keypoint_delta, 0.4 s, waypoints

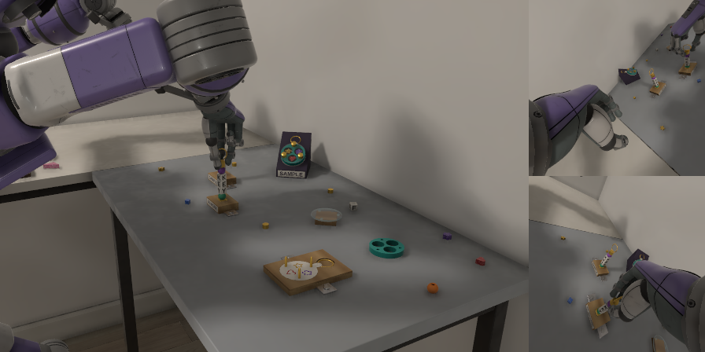R -85 314 966, 1 100 -1, 34 1 94, 15, tips 15 32 124, 24 62 125, 6 62 125, -10 41 63. L -280 213 1260, 0 100 0, -100 0 -9, 36, tips 15 -21 125, 24 -72 125, 6 -72 125, -10 -40 66. Base. Camera 1214, 0 34 94, 100 0 0

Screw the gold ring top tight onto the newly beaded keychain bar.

R503500500523499497478499507t500500500i500501500m500500500r500499503 L500500500496500500505500501t500499500i500500500m500500500r500500500
